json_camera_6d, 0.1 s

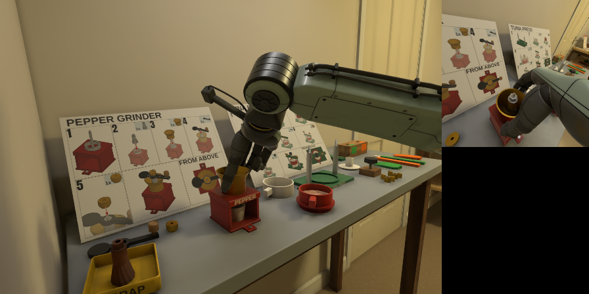R 35 64 559, -32 86 40, 42 -25 87, 92, tips 19 0 149, 31 112 150, 8 111 150, -14 48 79. Camera 1152, -5 -98 -20
{"arm": {"position": [0.035, 0.064, 0.559], "rotation": [-0.850, -0.448, 0.277, 0.416, -0.249, 0.874], "gripper": 0.092, "thumb": [0.019, 0.000, 0.149], "index": [0.031, 0.112, 0.150], "middle": [0.008, 0.111, 0.150], "ring": [-0.014, 0.048, 0.079]}}

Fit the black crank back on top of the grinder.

{"arm": {"position": [0.037, 0.039, 0.547], "rotation": [-0.866, -0.440, 0.237, 0.373, -0.251, 0.893], "gripper": 0.077, "thumb": [0.019, 0.010, 0.149], "index": [0.031, 0.103, 0.150], "middle": [0.008, 0.103, 0.150], "ring": [-0.014, 0.048, 0.079]}}
